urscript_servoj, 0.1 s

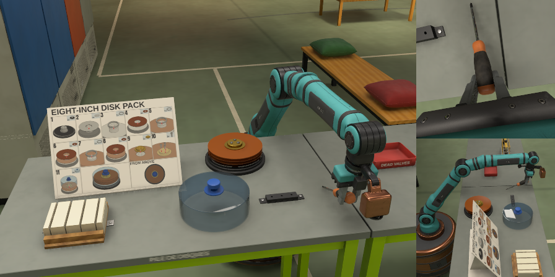R joints -22 34 56 0 100 1, 878 329 69, -17 -6 -98, -35 94 0, 29. Base. Camera 1937 139 814, -87 -18 -47, -18 98 -3
servoj([-0.3821, 0.5880, 0.9809, 0.0025, 1.7449, 0.0257])
rq_move(187)
set_base([0.000, 0.000, 0.0000])

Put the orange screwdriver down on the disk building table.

servoj([-0.3808, 0.6065, 1.0105, 0.0032, 1.6887, 0.0256])
rq_move(199)
